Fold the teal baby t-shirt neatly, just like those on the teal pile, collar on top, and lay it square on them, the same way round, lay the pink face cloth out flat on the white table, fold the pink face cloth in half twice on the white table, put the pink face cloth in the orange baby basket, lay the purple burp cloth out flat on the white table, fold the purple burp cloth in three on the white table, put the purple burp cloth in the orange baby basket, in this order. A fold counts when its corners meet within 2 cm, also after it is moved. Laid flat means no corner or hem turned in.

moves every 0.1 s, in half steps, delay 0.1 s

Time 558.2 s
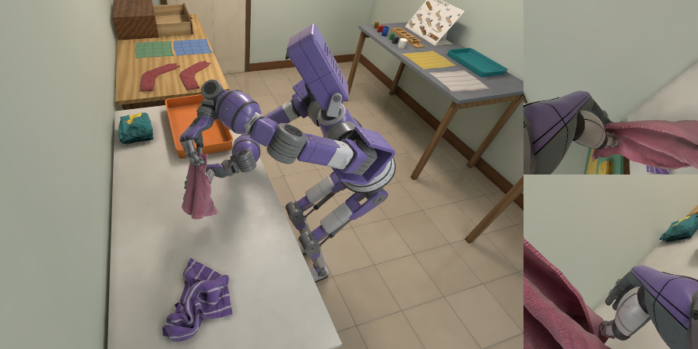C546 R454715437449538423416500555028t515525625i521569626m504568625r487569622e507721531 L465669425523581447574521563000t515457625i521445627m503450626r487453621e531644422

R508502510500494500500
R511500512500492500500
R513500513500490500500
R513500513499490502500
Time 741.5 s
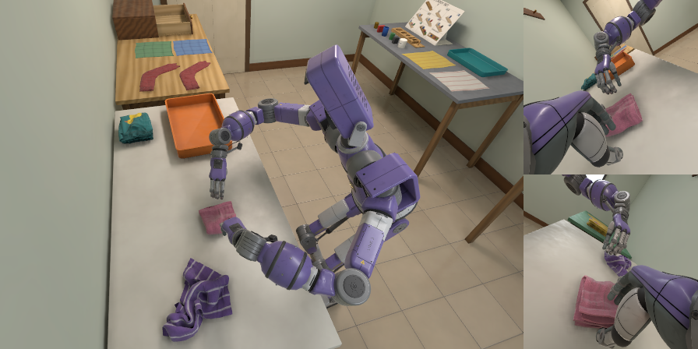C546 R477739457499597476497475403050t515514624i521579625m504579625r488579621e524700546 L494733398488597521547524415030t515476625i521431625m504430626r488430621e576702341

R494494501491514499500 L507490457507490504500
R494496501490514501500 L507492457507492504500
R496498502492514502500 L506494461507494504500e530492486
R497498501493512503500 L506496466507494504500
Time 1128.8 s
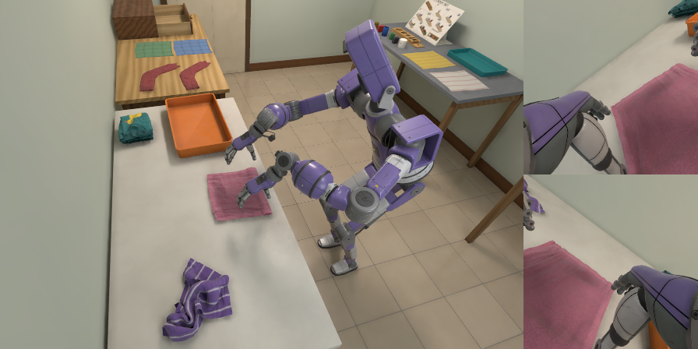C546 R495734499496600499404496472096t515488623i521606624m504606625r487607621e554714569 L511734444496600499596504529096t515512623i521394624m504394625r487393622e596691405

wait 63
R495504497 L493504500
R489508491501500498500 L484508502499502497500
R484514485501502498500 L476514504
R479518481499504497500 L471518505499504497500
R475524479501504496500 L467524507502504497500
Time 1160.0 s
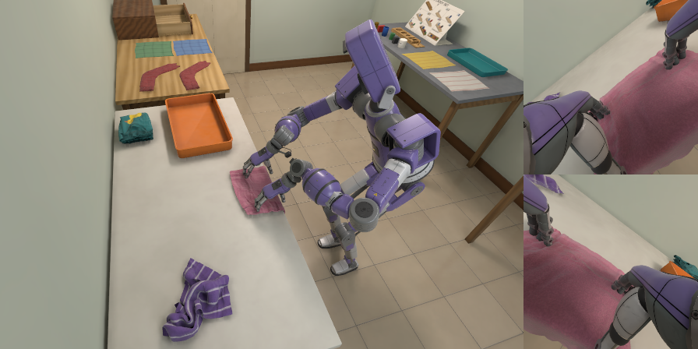C546 R515754499499600500403499475096t515487623i521606624m504607625r487607621e564727574 L528754457499600500597501525096t515512623i521394624m504393625r487393622e602704405

hold
Lm500505501
hold
Rm500497500
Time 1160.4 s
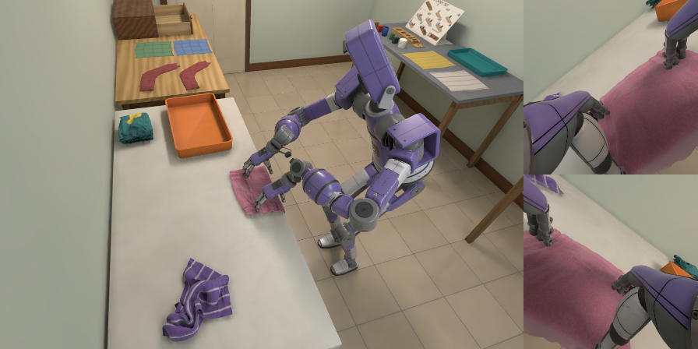C546 R515754499499600500403499475096t515487623i521606624m504607625r487607621e564727574 L528754457499600500597501525096t515512623i521394624m504394625r487393622e602704405

Lm500504501
Rm500497501
Rm500498501
hold
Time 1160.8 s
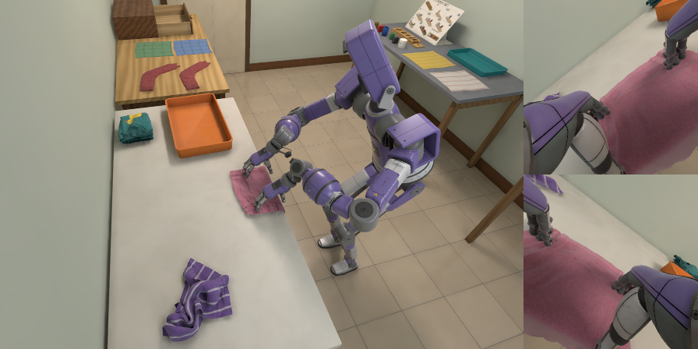C546 R515754499499600500403499475096t515487623i521606624m504606625r487607621e564727574 L528754457499600500597501525096t515512623i521394624m504394625r487393622e602704405

hold
hold
hold
Rm500499501
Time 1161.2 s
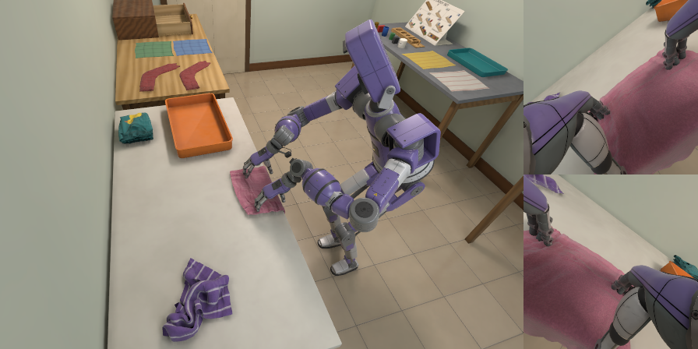C546 R515754499499600500403499475096t515487623i521606624m504606625r487607621e564727574 L528754457499600500597501525096t515512623i521394624m504394625r487393622e602704405

Lm500503501
hold
hold
Rm500499500
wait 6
Lm500503500
hold
hold
hold
hold
Rm499500500
Lm500503501
hold
hold
hold
hold
hold
Rm500500499
hold
hold
Rm500500501
hold
Lm500502501
hold
R497498498502500494500 L497500498502500494500
R492496497502500489500 L492496497503500488500
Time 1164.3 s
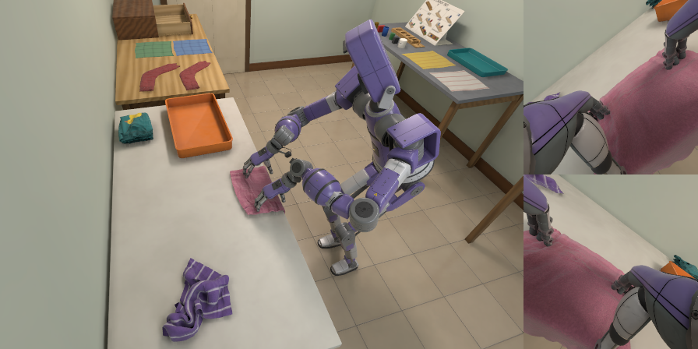C546 R515754499499600500403499475096t515487623i521606624m504606625r487607621e564727574 L528754457499600500597501525096t515512623i521394624m504394625r487393622e602704405

R488496497503500485500 L488496497504500483500
R485498497504500483500 L484498495505500482500
R482502495503500488500 L480502494
R478504493 L478506493m500497500
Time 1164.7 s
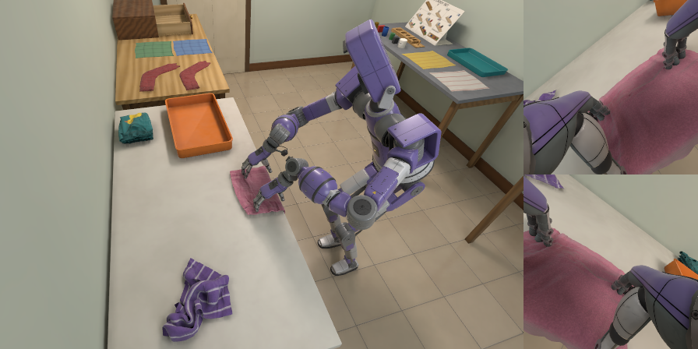C546 R514753498508600502404508475096t515487623i521606624m504605625r487607621e562725570 L526753456508600502597492525096t515512623i521394624m504398626r487393622e599702406

R476506494 L477508492502500497500m500495500
R474506493m501505500 L475506491m500493499
R472506491 L470506490m500492499
R471504493m501507500 L470506490m500491499
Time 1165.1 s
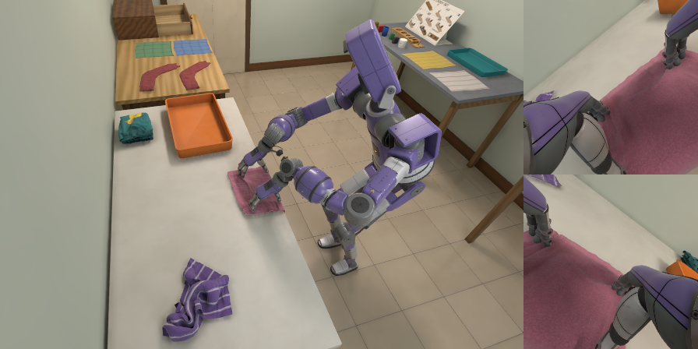C546 R510752497510600503404510475096t515487623i521606624m504603626r487607621e560723567 L522752455510599503596490525096t515512623i521394624m504399626r487393622e597701408

R471504493 L470506490m500491499
R469506492m500506499 L469506489
R469506492m499505499 L469506489m500493499
R471506493m499505499 L472504489m500494500
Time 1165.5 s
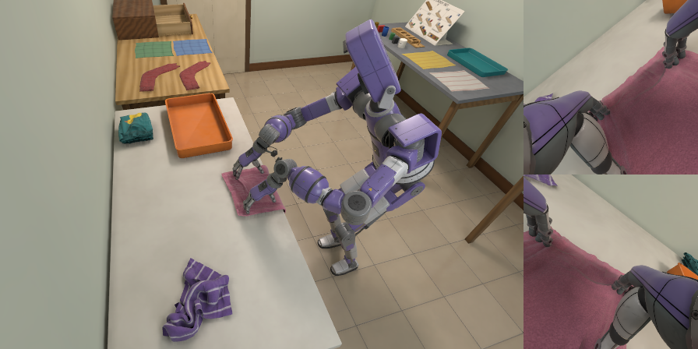C546 R504752495510599503404510475096t515487623i521606624m505606626r487607621e558722564 L517752453510599503596489525096t515512623i521394624m504394625r487393622e594701410

R469504492 L470504490
R469504492 L470506490
R471506493 L469506489
R471506493m500502500 L472506489m500497500
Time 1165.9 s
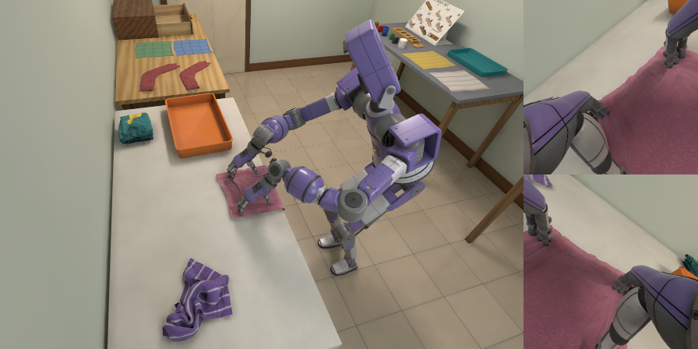C546 R498752494510599503404510475096t515487623i521606624m504608625r487607621e556720561 L511752451510599503596489524096t515512623i521394624m504392625r487393622e592701412

R471504493 L472506489
R472504491 L472506491m499498500
R474506493m500502500 L472506491
R472506491m500501500 L472506491
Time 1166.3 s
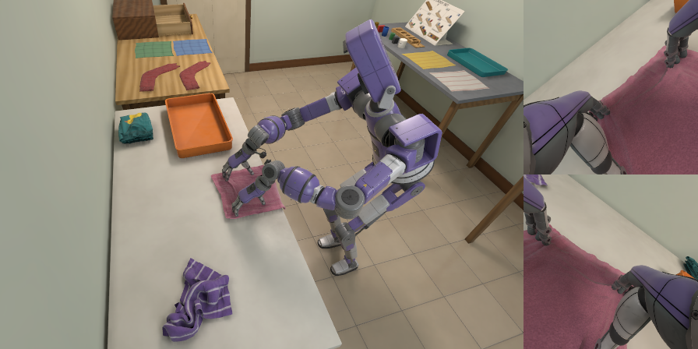C546 R493752493510599503404510475096t515487623i521606624m504608625r487607621e555718557 L506752450510599503596490524096t515512623i521394624m504392625r487393622e589700415

R472506491 L472506489
R471506493 L470506490m500498499
R471504493 L470506490
R474504493 L472504491
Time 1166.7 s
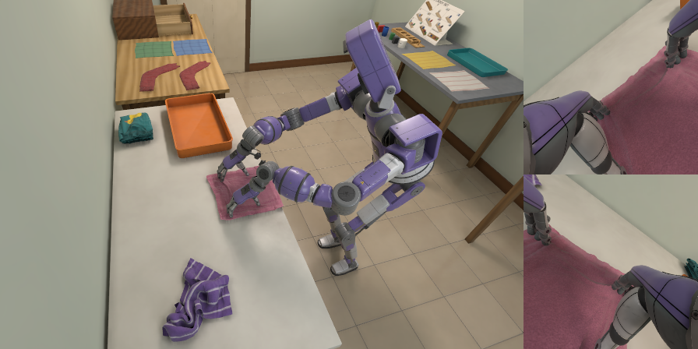C546 R487752491510599503404510475096t515487623i521606624m504606625r487607621e553716553 L500752448510599503596489525096t515512623i521394624m504393625r487393622e587699419

R472506491 L472504491
R474506493 L472504491
R473504494 L472504491
R471504493 L472506491m500497500
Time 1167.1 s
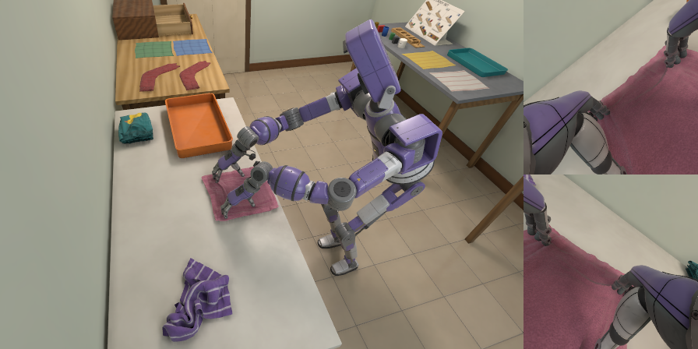C546 R482752489510599503404510475096t515487623i521606624m504606625r487607621e552713549 L495752446511599503596489524096t515512623i521394624m504394625r487393622e584699423

R474504493 L475506491
R478506493 L478504490
R482504495 L483504494m501497501
R488504497m500503500 L488506497
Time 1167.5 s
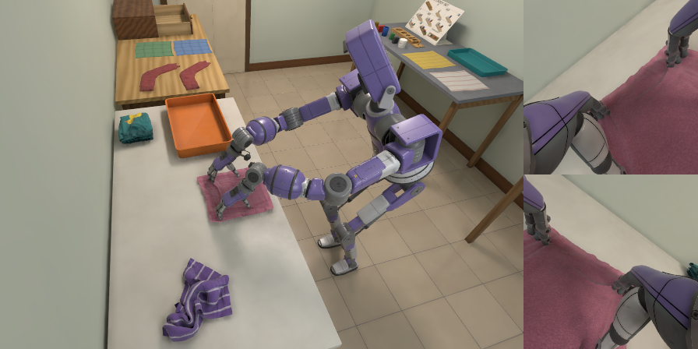C546 R477752488510599503404510475096t515487623i521606624m504606625r487607621e550709544 L490752445510599503596489524096t515512623i521394624m504393625r487393622e581698427

R494504498 L492506497
hold
hold
Lm500496499
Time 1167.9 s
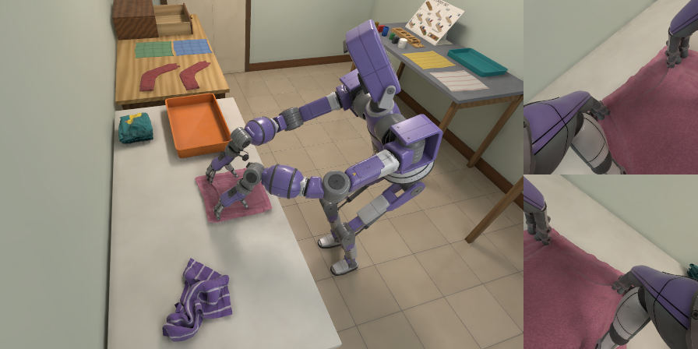C546 R476752488510599503404510475096t515487623i521606624m504607625r487607621e550708543 L488752444510599503596490525096t515512623i521394624m504394626r487393622e580697429

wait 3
Lm499496500
Rm501502499
Rm501501499
hold
R498498499m500501500 L501500498
R500490500500500500500 L501490498500500500500
R500478500499500502500 L501480498499500502500
R503470502499500504500m500499500 L504470498498500503500m500500499
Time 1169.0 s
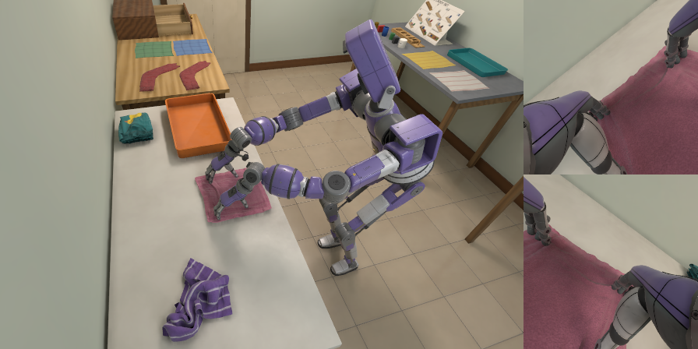C546 R476752488510599503404510475096t515487623i521606624m504608625r487607621e550708543 L489752444510599503596490525096t515512623i521394624m504391625r487393622e580697428

R507464504498500506500 L510464499498500503500m500503500
R510464507498500506500 L513462499498500506500
R513466509498500506500 L514464500498500506500
R518470509498500506500 L517468499498500506500
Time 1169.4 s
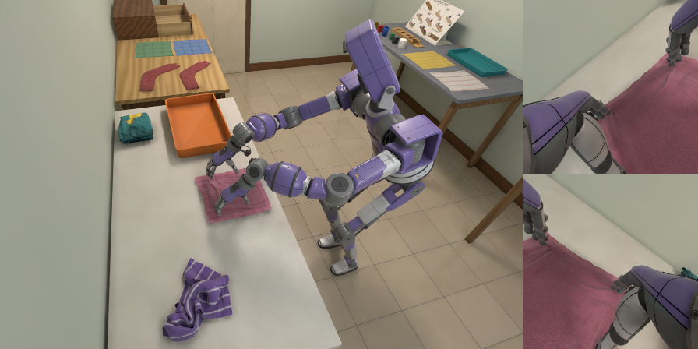C546 R477745488506600502403506475096t515487623i521606624m504607625r487607621e550708547 L490745444507600501597493525096t515512623i521394624m504392625r487393622e582695424

R520472513498498506500 L524472499498498506500
R523474515499498504500 L529474500498498506500
R529476519499498504500 L534476498499498504500
R531476522499498504500 L539478499499498504500
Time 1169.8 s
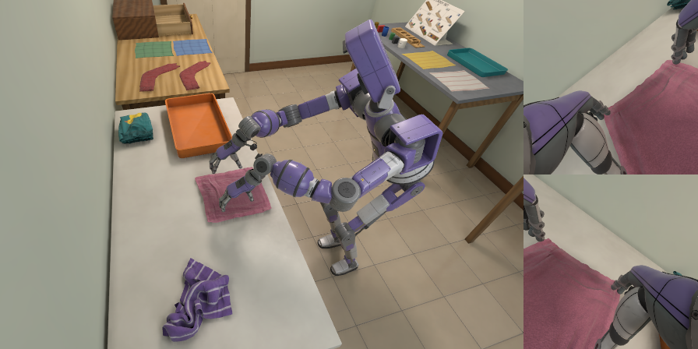C546 R481739491501600501403502474096t515487623i521606624m504607625r487607621e550710553 L495739444502600500597498526096t515512623i521394624m504393625r487393622e586695417

R532480523498498503500 L542482498499498504500e526494464
R532486523498498503500 L539484499498498503500
R526490519 L532490499499498502500
R521494516502498501500 L524494499
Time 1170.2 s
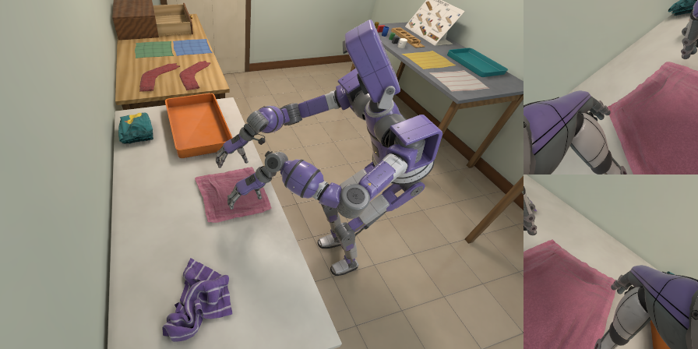C546 R487734495498600499404498473096t515487623i521606624m504607625r487607621e552713561 L503734444498600499596502527096t515512623i521394624m504393625r487393622e591694410

R512496508500498500500 L516498498
R505500503 L506498499500500500500
hold
hold
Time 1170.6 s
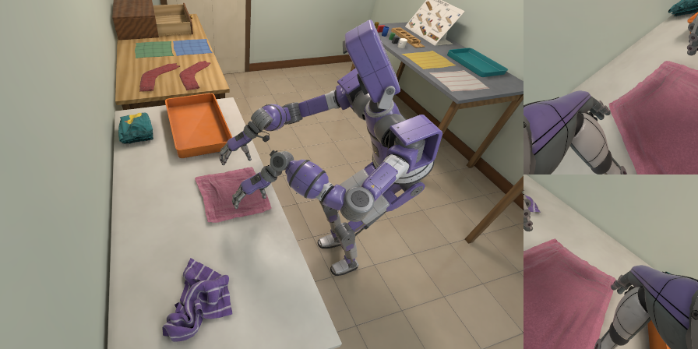C546 R490733498497600499404497472096t515487623i521606624m504607625r487607621e553714564 L506733443498600499596503528096t515512623i521394624m504393625r487393622e593694408

hold
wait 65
R497500498t500504501i500492501m500494500r500494500 L497502501500498500500t500490501i500509501m500505500r500504500
R492502497500498500500t500510501i500486501m500488500r500489500 L493502500t500484501i500514501m500511500r500510500
R488504497t500513502i500485501m500487501r500487500 L490504501t500483501i500515501m500512500r500511500
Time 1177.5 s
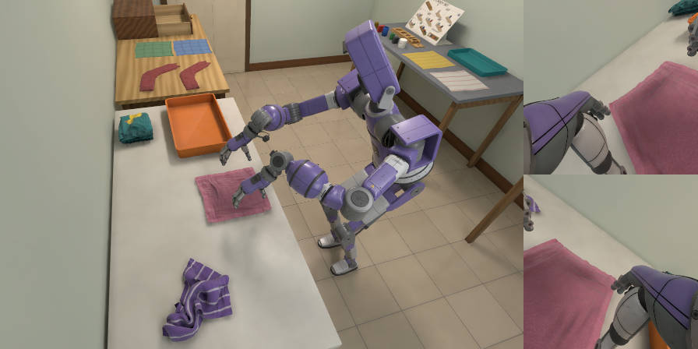C546 R490734498497600499404497472096t515488623i521604625m504606625r487606621e553714563 L506734444498600499596503528096t515510623i521396625m504394625r487394622e593694408

R483506496500498500500t500514500i500488500m500487500r500487500 L487506501501498498500t500486500i500512500m500512500r500511500
R480508494501498498500t500512500i500488500m500487500r500487500 L484508502t500487500i500512500m500512500r500511500
R479510496501498498500t500510500i500489500m500488500r500487500 L481510504500498500500t500494500i500511500m500512500r500511500
R479510496500496500500t500511500i500495500m500489500r500494500e494490494 L481510504500496500500t500494500i500505500m500512500r500511500
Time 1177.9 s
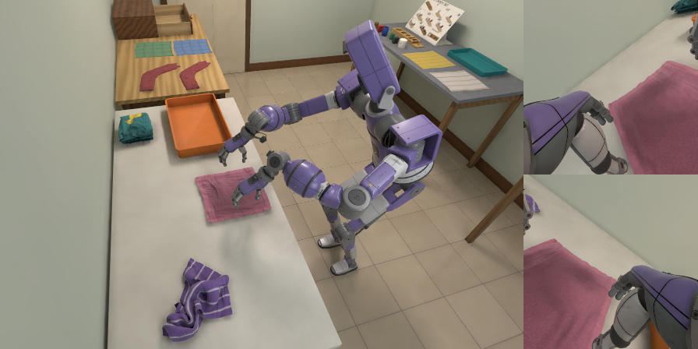C546 R487735497498600500404498471067t515505624i521585625m504588625r487589621e552713562 L503735444499600500596501529063t515490624i521415625m504410625r488409622e591694410

R479510496t500504500i500496500m500495500r500495500 L483512504i500504500m500505500r500505500
R481512497500498500500t500503500m500497500r500497500 L484512502501498498500m500505500r500505500
R483514494501498498500t500498500i500499500m499500500 L486514500501498498500t500496500i500505500m500501500r500504500
R484512495t500505500i500497500m500498500r500498500 L487514501t499500500i500501500m500502500r500502500
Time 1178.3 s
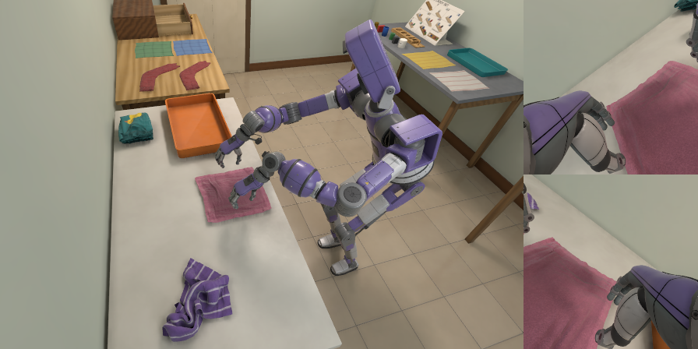C546 R482737496499600500405499469051t515513625i521578625m504579625r487580621e551712560 L500737444499600500595501531049t515484624i521422625m504420625r488418622e589695414

R486512496500498500500t500502500i500499500m500499500 L489514502500498500500t500496500i500502500m500502500r500502500
R488514497498498499500t500504500i500498500m500499500 L489514502t500501500i500498500m500501500
R489514498t500501500i500501500 L490514501500498500500
R491514499500498500500 L493514500500498500500
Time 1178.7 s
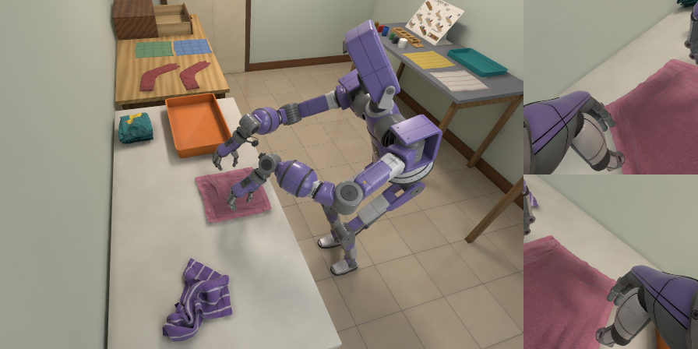C546 R480740495500600500406500467047t515515625i521577625m504578625r487578621e551711557 L497740445500600500595500533044t515482624i521424625m504423625r488422622e587696416

R494514498 L496514499
R496516499 L496516502
R497516501 L497516501
R500518500 L500516500
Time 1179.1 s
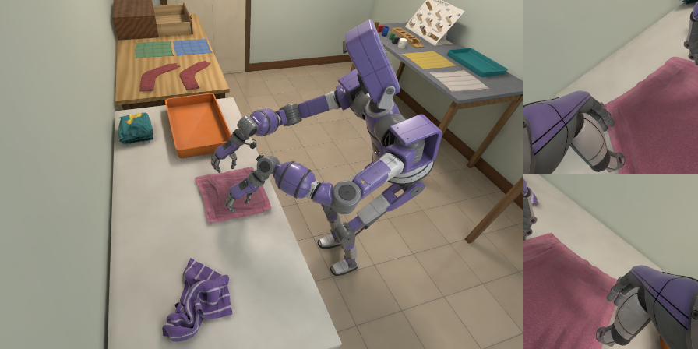C546 R478743495500600500406500466046t516516625i521577625m504578625r487578621e551712557 L496743445500600500594500533046t515484624i521422625m504422625r488422622e586697418

R501516498 L500516500
R500518500 L500518500
R500518500 L500520500
R500520500 L500520500
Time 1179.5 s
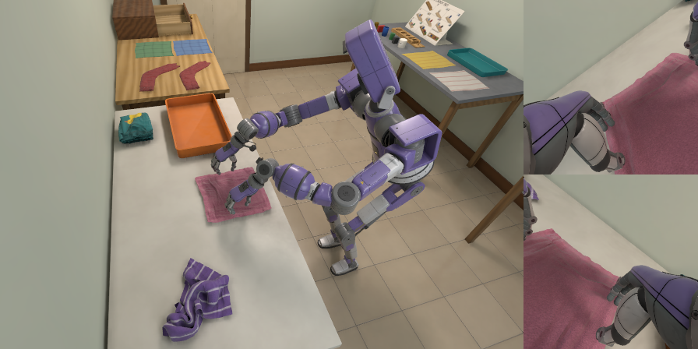C546 R478746495500600500406500466046t516516625i521577625m504578625r487578621e552713556 L496746445500600500594500533046t515484624i521422625m504422625r488422622e587699418

R500520500 L500520500
R500520500 L500518500
R500516500 L500518500
R500512500 L500514500e500500500
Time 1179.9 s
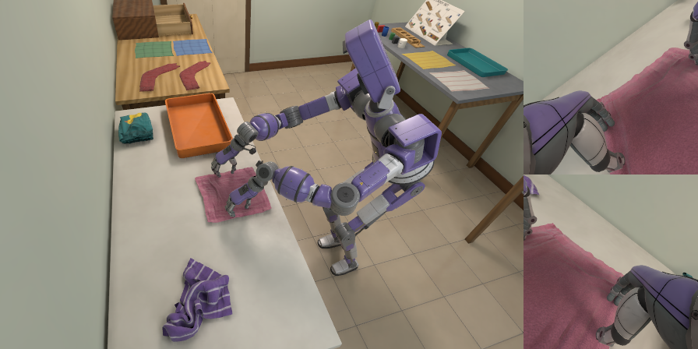C546 R478751495500600500406500466046t516516625i521577625m504578625r487578621e553715556 L496751445500600500594500533046t515484624i521422625m504422625r488422622e587701419

R500510500 L500510500
hold
hold
hold
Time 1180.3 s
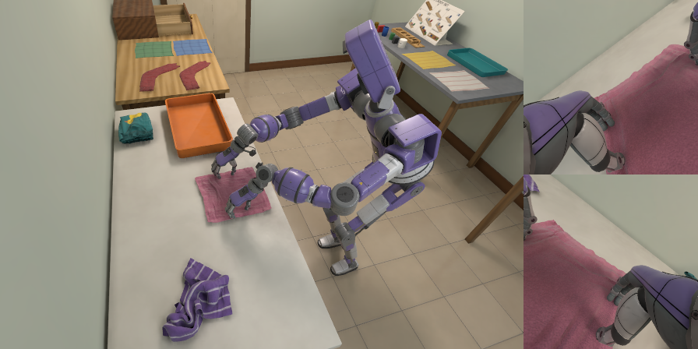C546 R478753495500600500406500466046t516516625i521577625m504578625r487578621e553716556 L496753445500600500594500533046t515484624i521422625m504422625r488422622e587701419

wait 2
L500502500
R500502500 L500504500
R500504500 L500506500
R500504500 L500506500
R500504500 L500506500
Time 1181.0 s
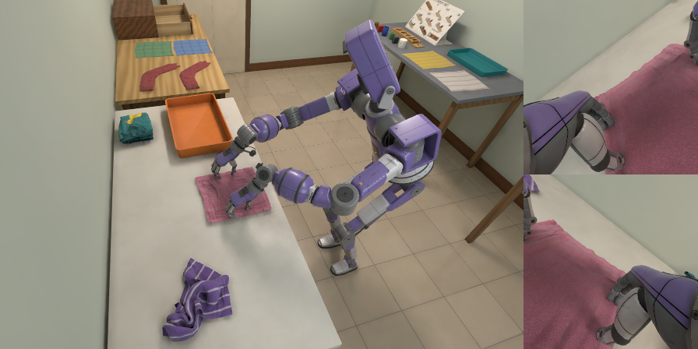C546 R478753495500600500406500466046t516516625i521577625m504578625r487578621e553716556 L496753445500600500594500533046t515484624i521422625m504422625r488422622e587701419

L500506500
R500504500 L500506500
hold
R500504500 L502506501
Rt499500500
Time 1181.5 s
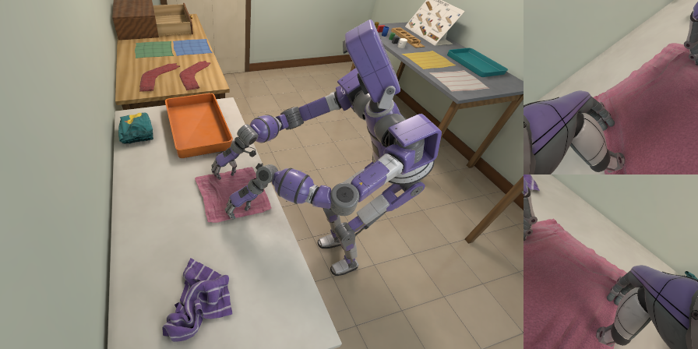C546 R478754495500600500406500466046t515516625i521577625m504578625r487578621e553716556 L496754445499600500594501533046t515484624i521422625m504422625r488422622e587702419

Lt500501501m501500500
L500506500
hold
Rt500505500i500495500m500495500r500495500 Lt500495500i500505500m500504500r500506500
R500504500
Rt500505500i500495500r500495500 Lt500494500i500505500m500504501r500506499
Rt500505500i500495500m500495500r500495500 Lt500494500i500505500m500504501r500506499
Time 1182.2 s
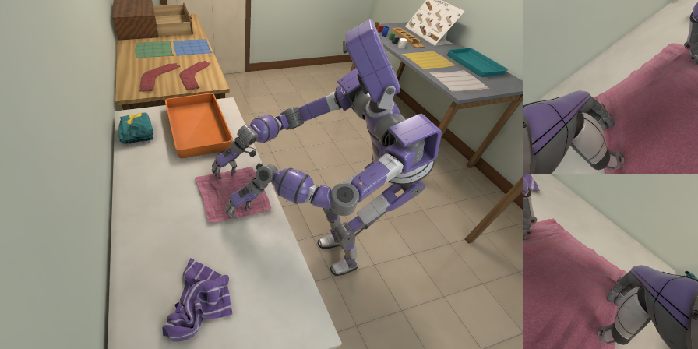C546 R478754495500600500406500466041t515519625i521574625m504574625r487575621e553716556 L496754445500600500594500533042t515482625i521425625m504425625r488426622e587702419

R498506499t500505500i500495500r500495500 Lt500494499i500505500m500505500r500506500
Rt500505500i500494500m500495500r500495500 Lt500494500i500505500m500505500
Rt500506500i500494500m500495501r500495500 L501508498t500494500i500506500m500505500r500505500
Rt500506500i500494500r500495500 Li500506500m500505500r500505500
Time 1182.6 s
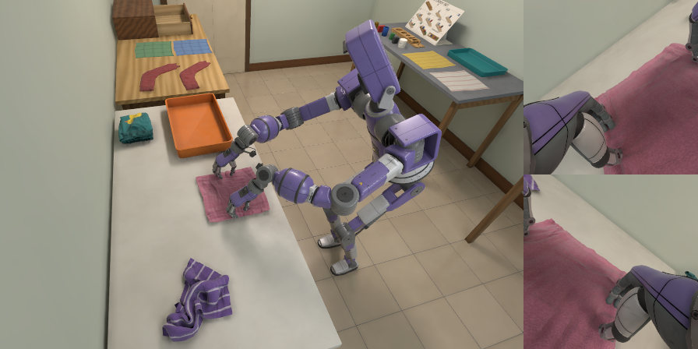C546 R478754494500600500406500466032t515522625i521569626m504570625r487569621e553716556 L496754445499600500594500533032t515477625i521430626m504430625r488433622e587702419

R499504502t500507500i500494500m500495500r500495500 Lt500493500i500506500m500505500r500505500
Rt500507500i500494500m500494500r500495500 Lt500493499i500506500m500505500r500505500
R499506502t500507499i500493499m500494499r500495500 Lt500492499i500507499m500505500r500505500
Rt500507499i500493499m500494499r500495500 Lt501492499i500507499m500505500r500505500
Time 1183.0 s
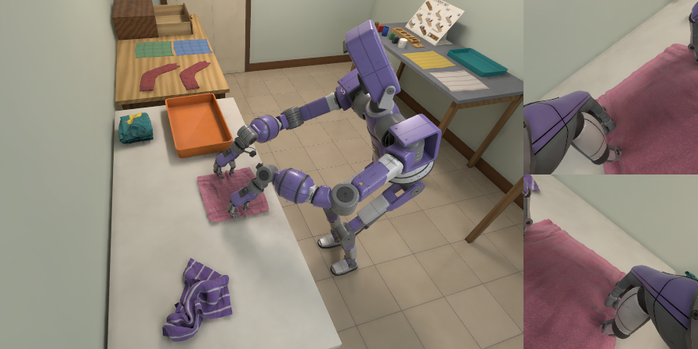C546 R478754494500600500406500466020t515528625i521563626m504564626r487563621e553716556 L496754445499600500594500533022t514473625i521436626m504435625r488439622e587702419

Rt500507500i500494500m500495500r500495500 Li500507500m500505500r500505500
Rt500506500i500495500m500496500r500495500 Lt500495500i500505500m500505500r500505500
Rt500507500i500494500m500496501r500495500 Lt500495500i500506500m500505500r500505500
Rt500509499i500492499m500495500r500495500 Lt500494500i500508499m500505500r500505500
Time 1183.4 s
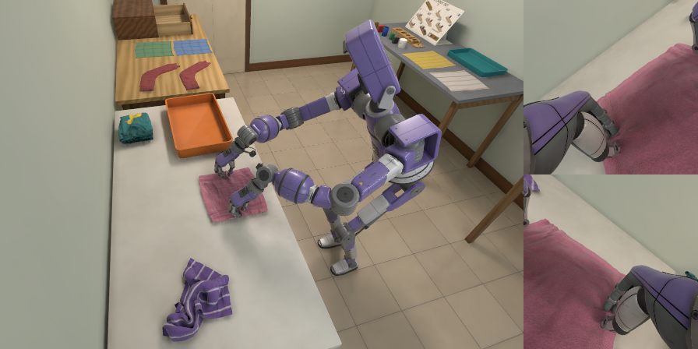C546 R478754494500600500406499466010t515532626i521557626m504558625r487556621e553716556 L496754445499600500594501533011t515468625i521442626m504441625r488445622e587702419

Rt500504499i500492499m500494500r500495500 Lt500496499i500508499m500505500r500506500
Rm500493499r500495500 L500508500t500497499i499504499m500506500
Ri500497499m500493499r500495500 Lm500506500
R501506503m500493499 Lm500506499
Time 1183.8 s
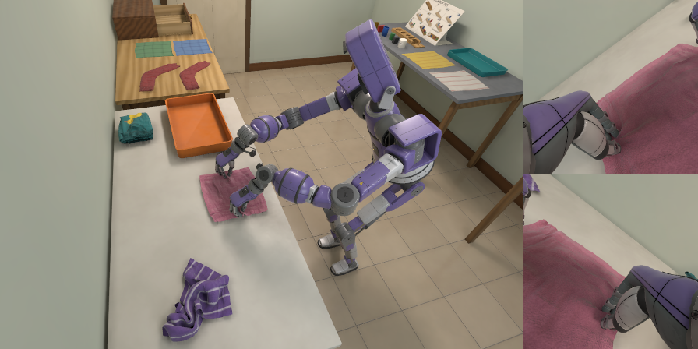C546 R478753494499600500406499466005t514532626i521552626m504553626r487550622e553716556 L496753445499600500594501533007t514467625i522445627m504446626r487452622e587702419

Rt502519495i499491497m501496498 Lt501494499i500505499m500501499
Rt504532488i498484493m501493495 L501506498t502482495i499512496m500504498r500501500
Rt506542481i497478490m501491494 Lt504470488i499519492m500507495
R499506502 L501508498t505463482i498524489m501510494
